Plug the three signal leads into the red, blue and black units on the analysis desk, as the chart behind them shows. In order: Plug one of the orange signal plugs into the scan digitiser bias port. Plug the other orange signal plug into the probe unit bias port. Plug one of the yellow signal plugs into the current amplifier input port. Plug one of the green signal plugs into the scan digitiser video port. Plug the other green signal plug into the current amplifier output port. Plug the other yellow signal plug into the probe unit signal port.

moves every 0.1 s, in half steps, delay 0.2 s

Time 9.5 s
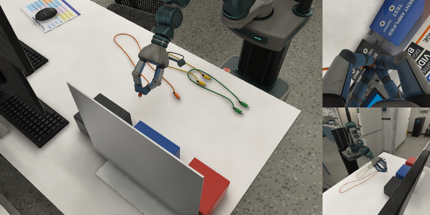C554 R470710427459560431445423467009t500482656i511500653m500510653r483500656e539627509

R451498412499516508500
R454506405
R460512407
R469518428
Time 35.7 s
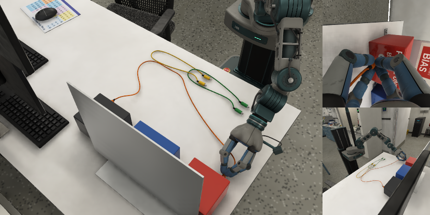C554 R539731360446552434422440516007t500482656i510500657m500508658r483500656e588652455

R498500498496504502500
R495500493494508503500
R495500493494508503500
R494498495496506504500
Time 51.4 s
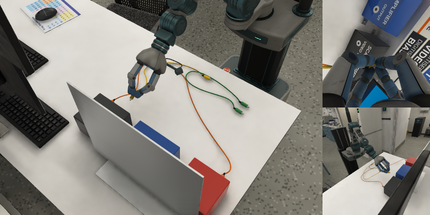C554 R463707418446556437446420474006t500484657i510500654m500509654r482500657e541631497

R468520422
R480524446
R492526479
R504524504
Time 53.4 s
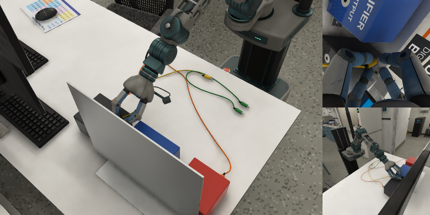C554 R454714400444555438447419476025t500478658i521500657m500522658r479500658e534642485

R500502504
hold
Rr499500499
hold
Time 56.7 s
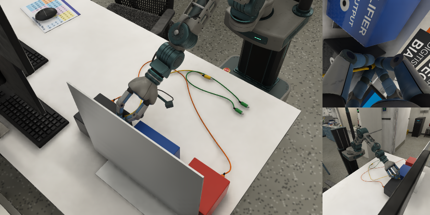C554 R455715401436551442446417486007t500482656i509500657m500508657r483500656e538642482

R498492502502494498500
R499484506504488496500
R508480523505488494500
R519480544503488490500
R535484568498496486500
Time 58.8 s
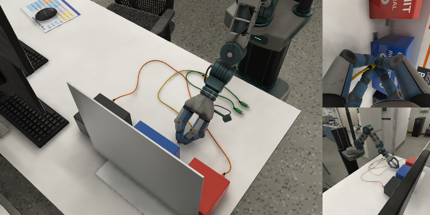C554 R504731389446552434422440517007t500482656i509500657m500508657r483500656e562640470

hold
R500500500t500514493
R498500498
R493500491498504502500
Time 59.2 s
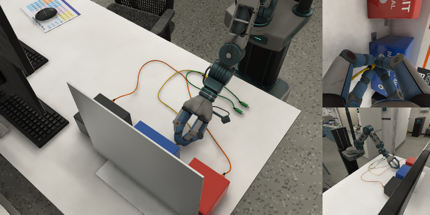C554 R503731389446552434422440516008t500482657i509500657m500509657r483500656e562640470

R489500489
R489500487
R489500491
R491500491
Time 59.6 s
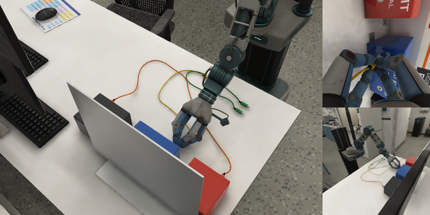C554 R502731387444551435423439518008t500482657i509500657m500509657r483500656e562642468

R493500491
R491500489t500516491i475500483m500474482r523499486
R489500487t500518490i472500480m500471479r526499483
R489500487t500520489i470500477m500468477r529499481
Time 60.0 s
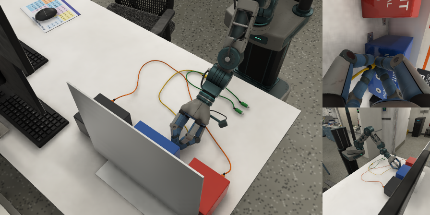C554 R500731386444551435423439518008t500482657i509500657m500509657r483500656e561643468

R488500485r529499481
R486500482m500469477r528499482
R486502484r528499482
R489500487
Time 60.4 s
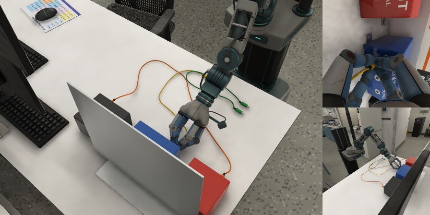C554 R499731385444552435422439518007t500482656i509500657m500508657r483500656e561644467

R493500489
R496500496
R500500498
hold
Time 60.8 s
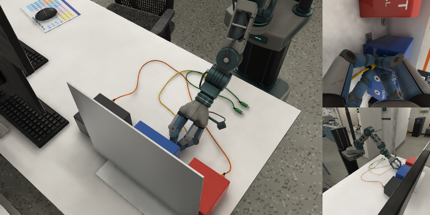C554 R499731385444552435423439518007t500482656i509500657m500508657r483500656e561644467

R498500498
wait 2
R500500498t500511494i482500489m500482489r517500491
R500500500t500501499i498500499m500498499r502500499
Rt500498500i502500500m500502500r498500500
Rt500496500i504500500m500504500r496500500
Ri504500499m500504499r497500499
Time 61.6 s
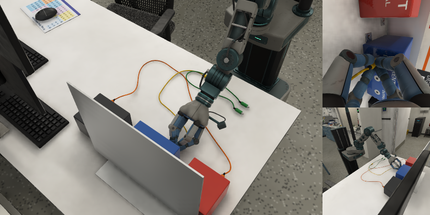C554 R499731385444551435423439518010t500481657i510500657m500510658r482500656e561643468

R502500502
R511498511t500501500i502500500m500502500r499500500
R521492526t500503500
R532472540t500502500i507500500m500508500
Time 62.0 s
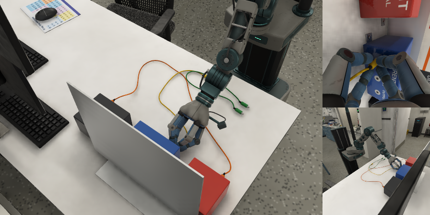C554 R500731385444551434423439518016t500478657i514500657m500513657r479500656e561643468

R539452548t500500501i507500501r501500501
R548446555504490500500r500500501
R550452558508478501500
R545468553510468499500t500499500i502500500
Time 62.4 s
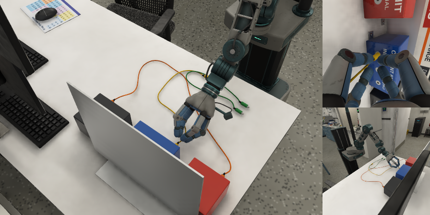C554 R508724394445551434423439518022t500479657i519500657m500520657r478500657e568633477

R540486544510464499500
R536498538512462499500
R535502534512462499500
R533504534510460499500
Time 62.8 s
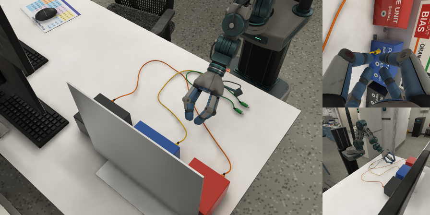C554 R517718404460556427421438496024t500478657i522500657m500521657r478500657e565625492

R533504534510460499500
R533506532512460499500
R535504532512460499500
R533504532512460499500
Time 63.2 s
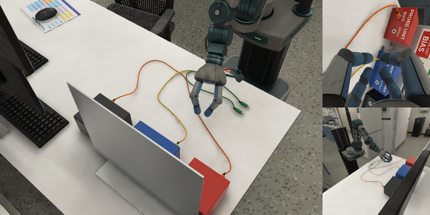C554 R525719412480562424426439470025t500478657i522500657m500522657r478500657e558623501

R531504531510462499500
R533506532510460499500
R533506532512460501500
R533504532512460501500
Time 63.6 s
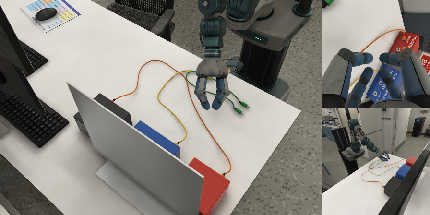C554 R531720417498567426436442449025t500478657i522500657m500522657r478500657e554623506

R535504530512462499500
R533506530512462499500
R531506529512462499500
R531504529510462499500
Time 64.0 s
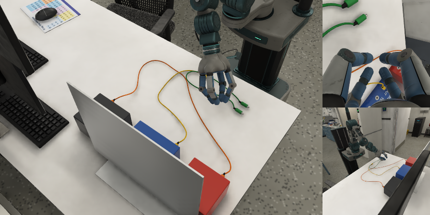C554 R540721425520574435456447427025t500478657i522500657m500522657r478500657e550623509

R533504532510462499500
R531504529510464499500
R527504525510468501500
R524504519508474501500
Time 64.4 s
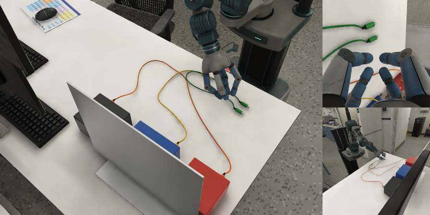C554 R546722431534578447476453415025t500478657i522500657m500522657r478500657e547624509

R519502514506480499500
R509502509504488498500
hold
hold
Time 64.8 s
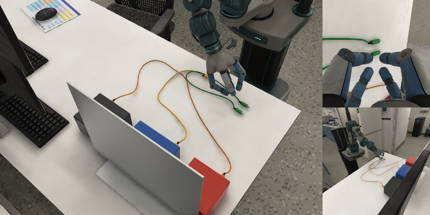C554 R552723436543581459493458410025t500478657i522500657m500522657r478500657e546624508

hold
R515510496495500493500
R531522491487500487500
R540532486482500480500
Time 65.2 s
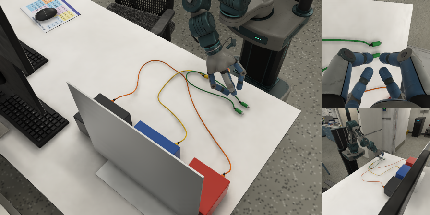C554 R552723436544580460495458409025t500478657i522500657m500522657r478500657e546625508

R544534487478502478500
R537540488480502480500
R529544491486500484500
R517540496491500491500
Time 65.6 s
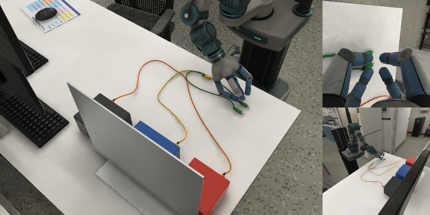C554 R561730434555568451488448415025t500478657i522500657m500522657r478500657e539629502

R506530499
R502516502
hold
hold
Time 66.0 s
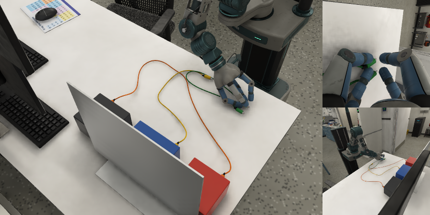C554 R564737433558561447485444419024t500479657i522500657m500522657r479500657e531636495

Rt500498501r498500501
hold
Ri495500500m500496501
R498504500
Rm500496500
Rt500501500i498500499m500498499r501500500
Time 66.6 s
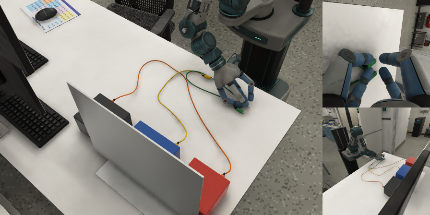C554 R564737433558561447485444419021t500479657i519500657m500519658r479500657e531637495

Rt500505498i494500496m500493496r508500497
Rt500508496i488500493m500488493r513500494
Rt500509496i487500493m500487493r514500493
Ri491500496
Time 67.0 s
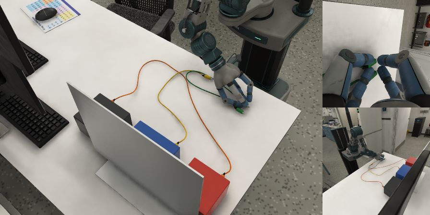C554 R564737433558562447485444419012t500481656i513500654m500513655r482500656e531637495

Rt500504499i498500500m500498500r508500497
Rt500501500i502500502m500502502r504500499
Ri502500501m500501501
Rt500503498i499500499m500498499r507500497
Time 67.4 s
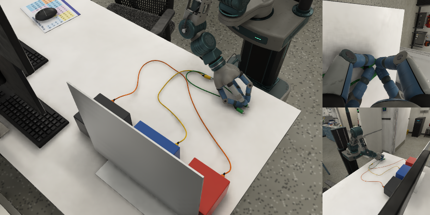C554 R564737433558562447485444418011t500482656i511500654m500511654r482500656e531637495

R500500500t500505498i496500498m500496498r509500496
R500496500t500506497i495500497m500495497r510500495
R500490500t500505498i497500498m500497498r508500496
R502484500t500503499i500500501m500501500r505500498
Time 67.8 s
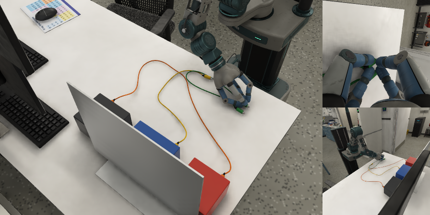C554 R564737433558562447485444418011t500482656i511500654m500511654r482500657e531637495

R500476500m500500501
R500470500
R500474500t500503499m500499500
R500486500
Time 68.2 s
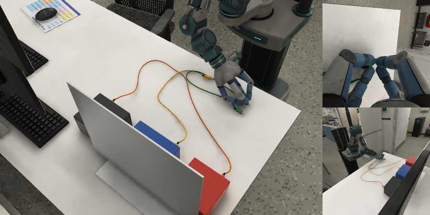C554 R564732433558562447485444418012t500481656i512500655m500512655r482500657e534633498

hold
hold
hold
hold
R493472511500506502500
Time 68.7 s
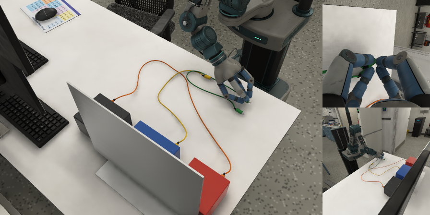C554 R564731433558562447485444418012t500481657i512500655m500512655r482500657e535633499

R484442522500512504500
R478418534499518506500
R474410535499520508500i499500499m500498499r506500497
R462408534497524510500t500505498i497500498m500497498r508500496
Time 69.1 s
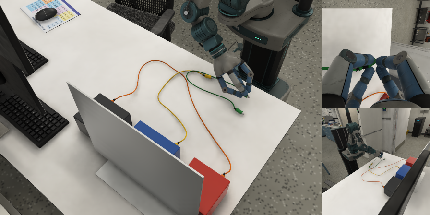C554 R561720437552563442480443420012t500481657i512500655m500512655r482500657e542625510

R448414531497526510500i496500497m500495497r509500495
R431428523499530510500t500507497i494500497m500494497r511500495
R414444511499532512500i493500496m500493496r512500494
R403464502497532512500t500508496i492500496m500492496r513500494
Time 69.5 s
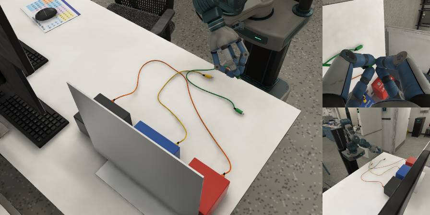C554 R552704442538565434471440425010t500482656i511500654m500511654r482500656e554620526

R396478495497532512500t500506497i495500497m500495497r511500495
R394488491497532512500t500505498i497500498m500496498r509500496
R395490487497532514500t500504498i498500499m500498499r508500496
R395494485499532514500t500505498i497500498m500496498r509500496
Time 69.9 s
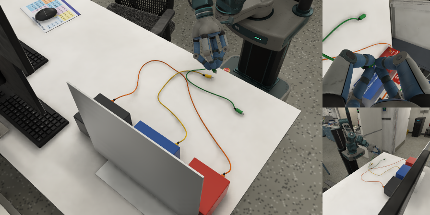C554 R528697442513566426458436436009t500482656i511500654m500510654r482500656e560620533

R397498483499532514500t500506497i495500497m500495497r511500495
R398506477497534514500t500507496i493500496m500493496r512500494
R398512473497536514500t500508496r513500493
R399518469497536514500i493500496m500493496
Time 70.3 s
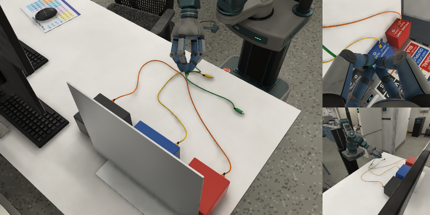C554 R505696438489565424451430448009t500482656i511500654m500510654r482500656e556620528

R403524466498534516500
R405528466498534516500
R406530462497534514500
R408528456497532514500
